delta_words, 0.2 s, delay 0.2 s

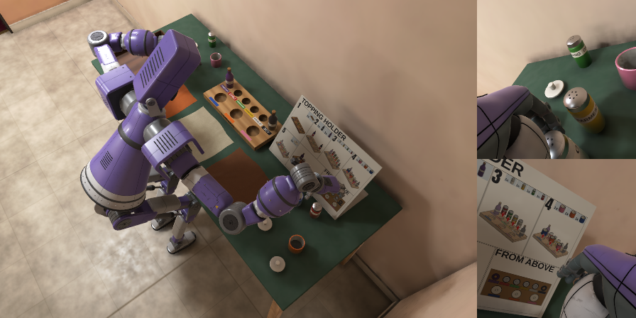R 287 1179 576, 0 100 0, 97 0 25, 96, tips 15 -12 123, 21 106 124, 4 106 125, -13 107 122. L -307 1303 1377, 1 100 0, -13 0 -99, 33, tips 15 -21 124, 24 -69 125, 6 -70 125, -10 -40 61. Base. Camera 1367, -1 85 52, 100 1 0

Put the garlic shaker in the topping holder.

R right 0 tipaway 0t500500500 L up 13 close 15t501487497i499507499m500508498r500499496 B500500500
